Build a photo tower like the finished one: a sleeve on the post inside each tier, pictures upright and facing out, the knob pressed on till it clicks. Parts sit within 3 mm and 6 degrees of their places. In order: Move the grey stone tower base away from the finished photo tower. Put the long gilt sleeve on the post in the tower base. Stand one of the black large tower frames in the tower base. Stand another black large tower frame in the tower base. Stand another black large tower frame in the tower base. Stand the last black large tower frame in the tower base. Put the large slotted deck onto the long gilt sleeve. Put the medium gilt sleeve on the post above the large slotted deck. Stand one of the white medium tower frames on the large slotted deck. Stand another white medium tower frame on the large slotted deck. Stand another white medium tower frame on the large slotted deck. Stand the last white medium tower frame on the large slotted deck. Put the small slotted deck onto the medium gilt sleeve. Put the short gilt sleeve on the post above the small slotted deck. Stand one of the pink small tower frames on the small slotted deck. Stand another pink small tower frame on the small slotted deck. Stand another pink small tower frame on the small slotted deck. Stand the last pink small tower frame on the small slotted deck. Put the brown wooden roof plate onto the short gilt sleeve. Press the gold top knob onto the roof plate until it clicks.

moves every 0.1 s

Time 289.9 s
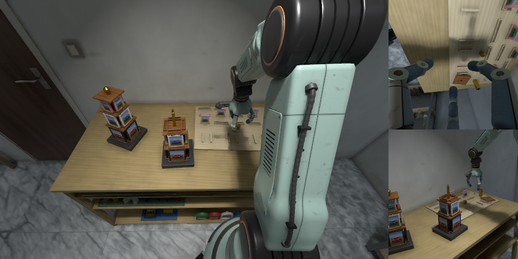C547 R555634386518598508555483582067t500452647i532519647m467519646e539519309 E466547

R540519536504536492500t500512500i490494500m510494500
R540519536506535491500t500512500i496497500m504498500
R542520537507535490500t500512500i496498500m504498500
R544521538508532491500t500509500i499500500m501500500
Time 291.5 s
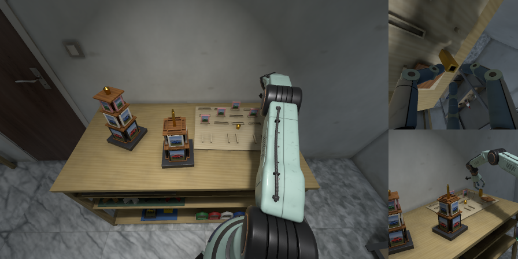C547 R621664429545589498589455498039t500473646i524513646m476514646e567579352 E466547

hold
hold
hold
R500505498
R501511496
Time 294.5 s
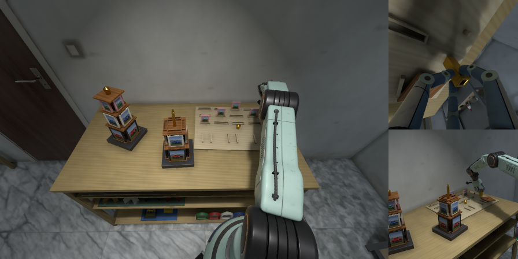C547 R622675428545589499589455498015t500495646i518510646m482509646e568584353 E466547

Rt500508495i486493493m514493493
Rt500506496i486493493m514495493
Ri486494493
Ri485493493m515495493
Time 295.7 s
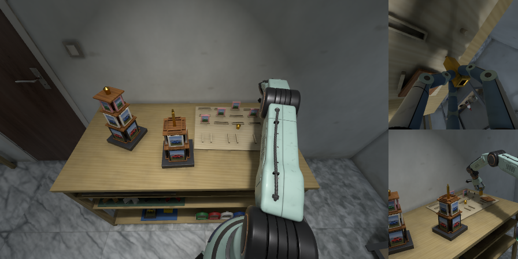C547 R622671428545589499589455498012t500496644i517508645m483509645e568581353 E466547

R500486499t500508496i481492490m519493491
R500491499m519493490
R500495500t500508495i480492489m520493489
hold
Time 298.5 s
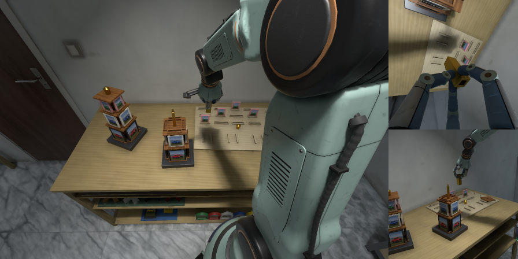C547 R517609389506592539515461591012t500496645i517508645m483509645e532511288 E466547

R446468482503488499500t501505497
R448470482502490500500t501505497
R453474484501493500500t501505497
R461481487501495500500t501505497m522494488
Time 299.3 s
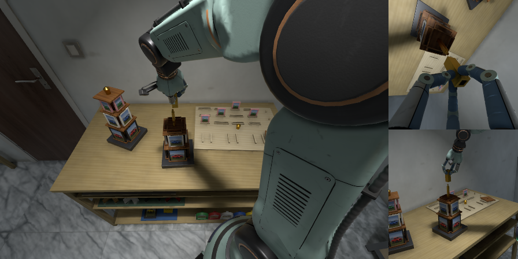C547 R481593377500590544496456590012t500496644i517508645m483509645e530510282 E466547

Rt501505498
Rt501505497
Rt501505497
Rt501505497
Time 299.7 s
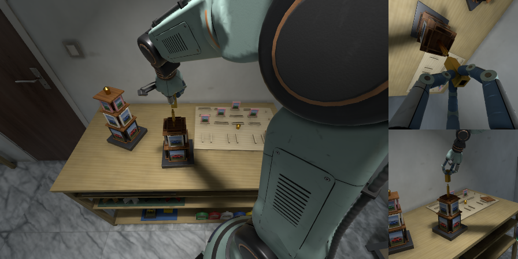C547 R481593376499590544496456590012t500496645i517508645m483509645e530510282 E466547

R500501500t501504498
R497502497499499500500t501504498
R494504495498498501500t501504498
R495507496498499501500t501504498
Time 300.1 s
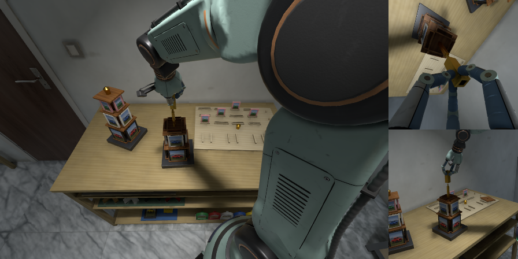C547 R480593376499590543495457590012t500496645i517508645m483509645e530510282 E466547

R498510498t501504498
R499512499t501504498
R500512500t501504498
R500510500t501504498
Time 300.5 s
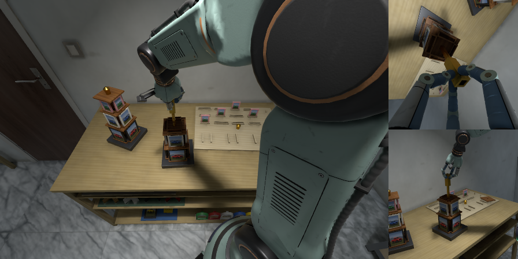C547 R479598375498591542495458591012t500496645i517508645m483509645e529510283 E466547

R500509500t501504498
Rt501504498m523494488
R500501500t501504498
Rt501504498
Rt501504498i477494487
R500501500t501504498
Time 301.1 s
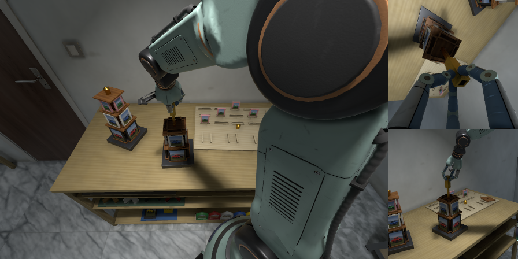C547 R479601375498591542495458591012t500496645i517508645m483509645e528510284 E466547

R500504500499500500500t501504498
R500509500t501504498
R500518500t501504498
R500525500t501504498
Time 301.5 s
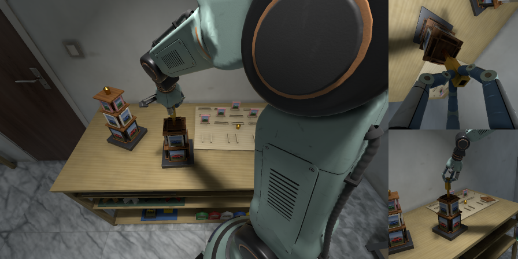C547 R479605375498591541495459591012t500496645i517508645m483509645e527511286 E466547

R500526500t501504498
R500523500500500501500t501504498
R500518500t501504498
R500514500t501504498
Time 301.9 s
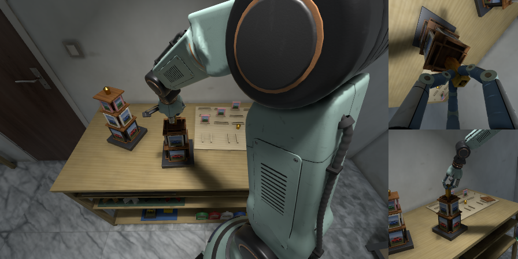C547 R479615375498591541496459591012t500496645i517508645m483509645e524512289 E466547

R500510500t501504498
R500507500t501504498
R500504500t501504498i476494487
Rt501504498
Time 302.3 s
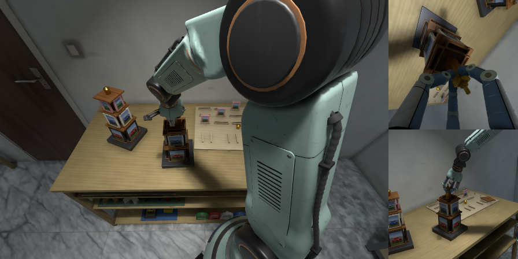C547 R479619375497591541496459591012t500496645i517508645m483509645e523513291 E466547

Rt501504498i477494487
Rt501504498
Rt501503498i483494491m517494491
Rt500501500i494498498m506499498
Rt500499500i501501500m499501500
Rt500497500i502502500m497502500
Rt500495500i504503500m496502500
Rt500478501i511507500m489507500
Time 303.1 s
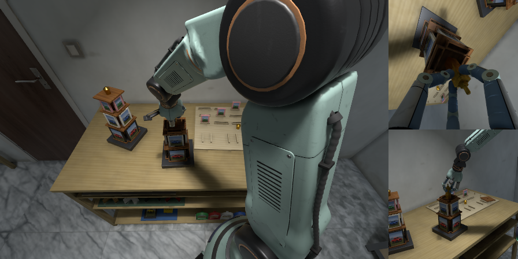C547 R479619375497591541496459591017t500494645i520509645m481510646e523513291 E466547

Rt500480502i511508501
Rt500485501i505504501m496503501
Ri498500501m503499501
Ri495497500
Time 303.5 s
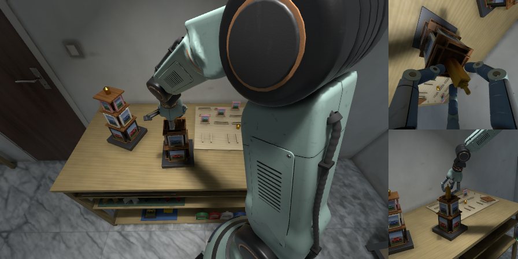C547 R479619375497591541496459591043t500474646i528516646m473515647e523513291 E466547

hold
Ri497499500
hold
R500499500
R500492499
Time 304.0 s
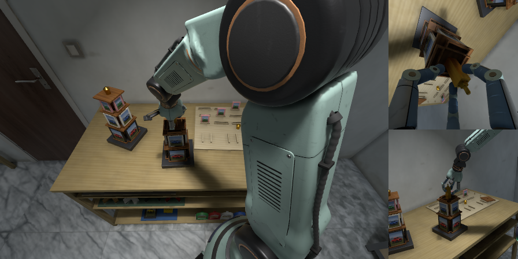C547 R479619375497591541496459591038t500474646i523514646m477513647e523513291 E466547

R500482500
R502468502
R504459505
R508463514
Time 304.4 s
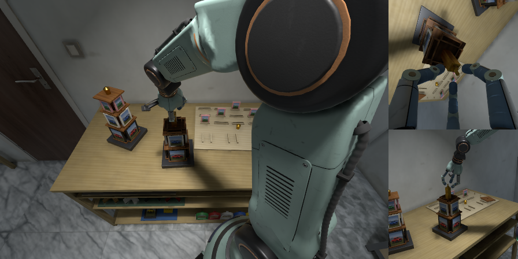C547 R479608375497591541496459591038t500473646i523514646m477513647e527511286 E466547

R514474524
R522496536
R528514545
R532526548501501499500
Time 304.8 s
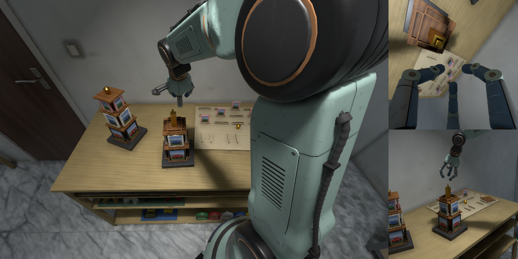C547 R488603390497592540496460591038t500473646i523514646m477513647e527513293 E466547

R535531547502501499500
R537532546503501500500
R540531545504502500500m501499500
R542528545504502499500t500504499i494496498m507496498
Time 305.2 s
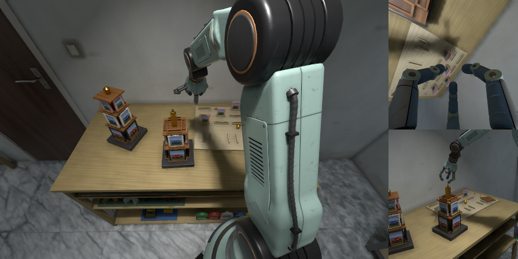C547 R504616411498590543497457590037t500473646i523514646m477513647e527520309 E466547

R543526544504502499500t500499500i500499500m501500500
R546526544504502500500t500506498i492495497m508496497
R547525543504502500500t500500501i501501501m498501501
R547525542504502499500
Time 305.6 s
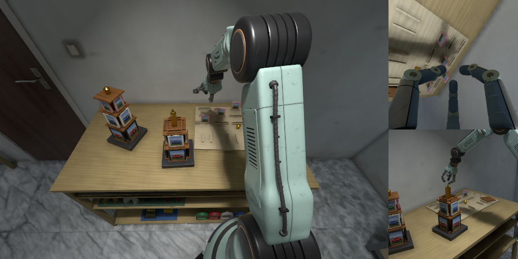C547 R524627430500588547500453588027t500477645i518510645m482510645e532530324 E466547

R547525541
R547527541503501500500
R547529540
R545530539
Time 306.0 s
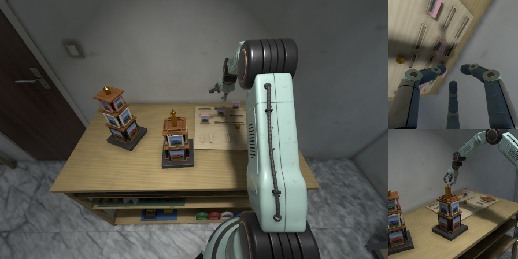C547 R544638448500587549501451587033t500475647i521512646m479512647e541544339 E466547

R545533539
R543535537
R541535535
R535533530
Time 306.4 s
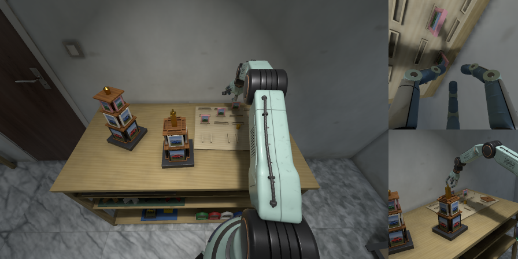C547 R563653464500587549501451587033t500475647i521512647m479512647e551569352 E466547

R528531524
R517527516
R509523509
R504514504
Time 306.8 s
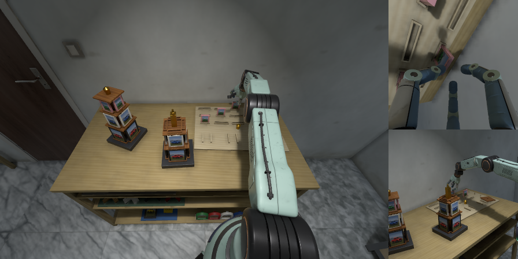C547 R572664471500587550501450587033t500475647i521512647m479512647e557591357 E466547

R501506501
hold
hold
hold
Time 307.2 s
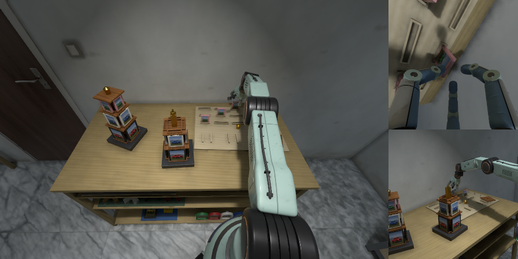C547 R572666472501587550501450587033t500475647i521512647m479512647e557593357 E466547

R500503503501501500500
R501507504501502500500
R501512504501502500500
R500515503
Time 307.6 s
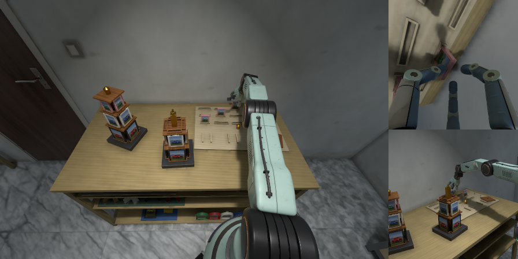C547 R573668473501586551503449586033t500475647i521512647m479512647e557597357 E466547

R500514501
R500511500
R500506500
hold
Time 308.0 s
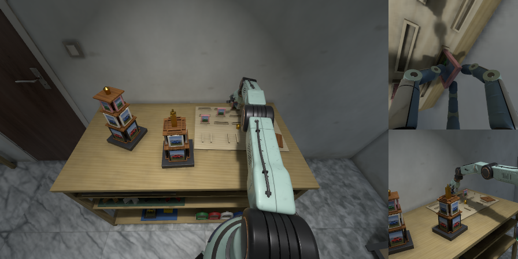C547 R573674473502586551503449586033t500475647i521512647m479512647e557602357 E466547

hold
Rt500505500i496497500m505497500
hold
Rt500506500i496497500m505497500
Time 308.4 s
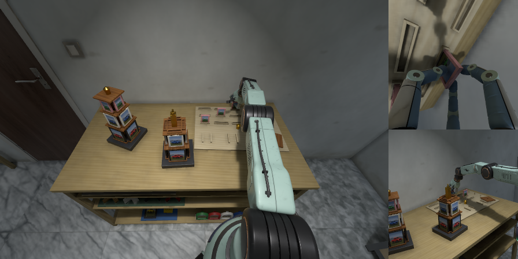C547 R573674473502586551503449586027t500479647i519511647m481511647e557602357 E466547

Rt500506500i496498500m505497500
Rt500505500i496498500m505497500
Rt500501500i495498500m505497500
Ri495497500m506496499
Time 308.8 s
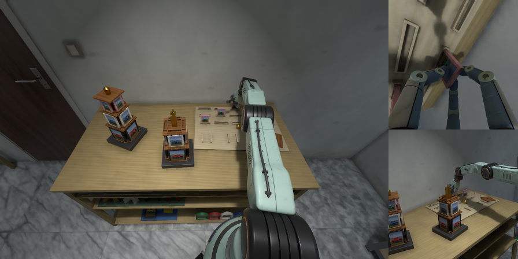C547 R573674473502586551503449586019t500482648i514509647m486509648e557602357 E466547

Rt500500499i495497500m507495499
Ri495497500m507495499
Ri495496499m506496499
Ri494496499m507495499
